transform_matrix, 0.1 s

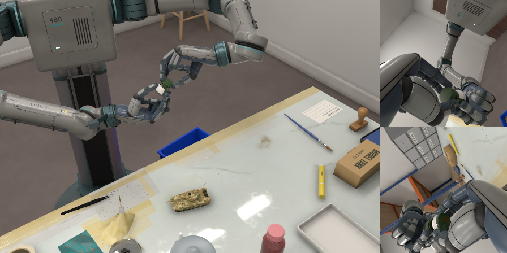R 467 185 987, -5 67 74, 37 70 -61, 23, tips 12 29 122, 24 65 122, 5 69 124, -8 29 65, -17 31 57. L 463 214 1016, 8 -68 -73, 53 64 -55, 19, tips 18 -31 122, 25 -64 123, 6 -65 123, -7 -29 64, -17 -31 57. Camera 1303 -7 1565, -74 24 -63, 32 95 -1
right matrix: 0.928 0.370 -0.054 0.467 -0.242 0.704 0.667 0.185 0.284 -0.606 0.743 0.987; gripper: 0.023; thumb: 0.012 0.029 0.122; index: 0.024 0.065 0.122; middle: 0.005 0.069 0.124; ring: -0.008 0.029 0.065; little: -0.017 0.031 0.057
left matrix: -0.842 0.533 0.078 0.463 0.346 0.645 -0.682 0.214 -0.414 -0.548 -0.727 1.016; gripper: 0.019; thumb: 0.018 -0.031 0.122; index: 0.025 -0.064 0.123; middle: 0.006 -0.065 0.123; ring: -0.007 -0.029 0.064; little: -0.017 -0.031 0.057

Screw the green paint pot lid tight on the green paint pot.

right matrix: 0.931 0.361 -0.055 0.467 -0.235 0.707 0.667 0.185 0.279 -0.608 0.743 0.986; gripper: 0.026; thumb: 0.013 0.026 0.122; index: 0.024 0.068 0.122; middle: 0.004 0.072 0.123; little: -0.017 0.031 0.058
left matrix: -0.838 0.540 0.078 0.463 0.350 0.642 -0.682 0.215 -0.419 -0.544 -0.727 1.016; gripper: 0.004; thumb: 0.008 -0.050 0.114; index: 0.022 -0.053 0.121; middle: 0.006 -0.054 0.118; ring: -0.008 -0.029 0.063
